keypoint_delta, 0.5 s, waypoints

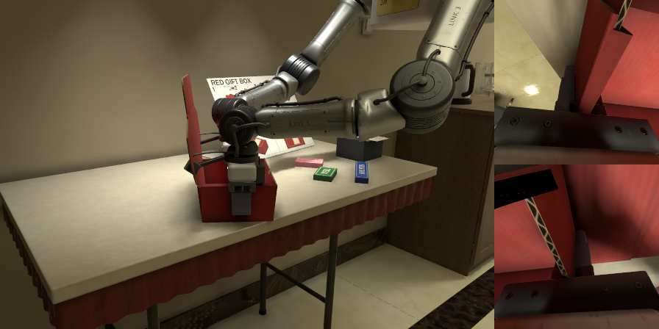R -29 312 1000, 7 100 1, -8 0 100, 3. L -10 306 772, 0 100 0, -7 0 100, 9. Base. Camera 338, 0 27 96, 100 -1 0

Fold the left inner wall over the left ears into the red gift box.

R516501485496501500504501491 L468505484505500495494500505 B500500500
